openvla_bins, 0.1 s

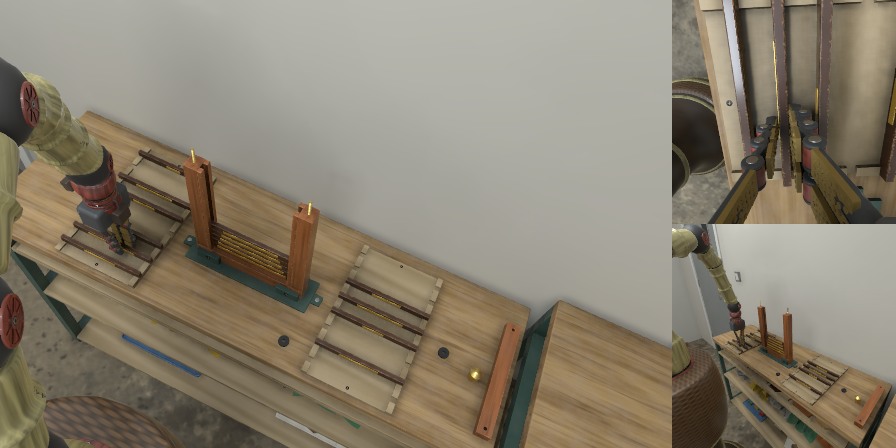R -470 44 1198, -11 54 83, 42 -73 54, 10. Base. Camera 1103, 12 -55 -83

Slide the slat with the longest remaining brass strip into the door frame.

129 123 120 128 128 128 1 128 128 128
